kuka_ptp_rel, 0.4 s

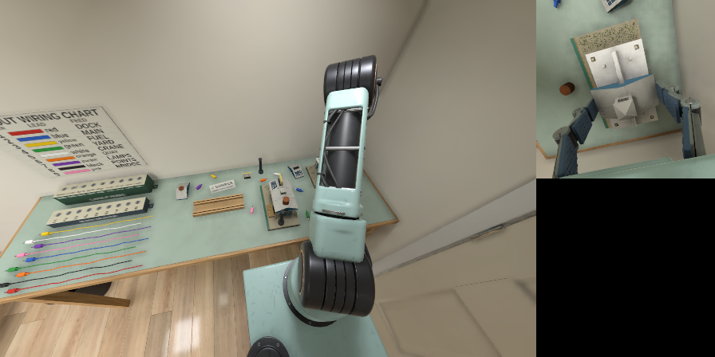R joints 19 54 -24 76 23 55 -137, 535 -327 117, -1 0 -100, 100 -1 -1, 95. Torso joints 411. Base. Head -11 52. Camera -6 120 740, 60 -12 -79, -20 -98 0

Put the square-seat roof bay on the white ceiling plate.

PTP_REL {A1 0.18, A2 1.06, A3 0.36, A4 -0.20, A5 0.04, A6 -0.66, A7 0.11}
GRIP(85.7)
